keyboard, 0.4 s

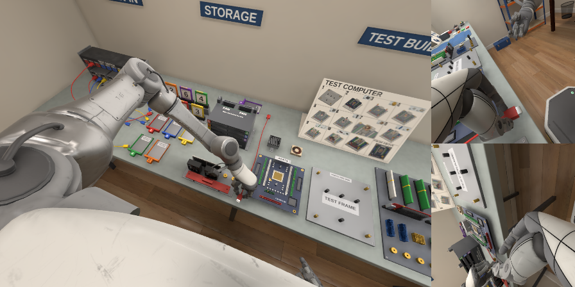R 274 667 8, -43 -32 85, 22 87 44, 9, tips 16 33 135, 16 68 135, 7 47 80, -11 44 71. L 104 717 248, -9 98 -18, -89 0 45, 5, tips 16 -35 134, 17 -64 135, 7 -48 68, -11 -46 61. Base. Head 22 55. Camera 756, 0 82 57, 100 0 0

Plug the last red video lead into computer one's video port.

R> x1 L> d7 r69 w14 k5 q10 l5 x5 thumb -1 8 5 index -2 -6 4 middle 0 0 -1 ring 0 -1 0
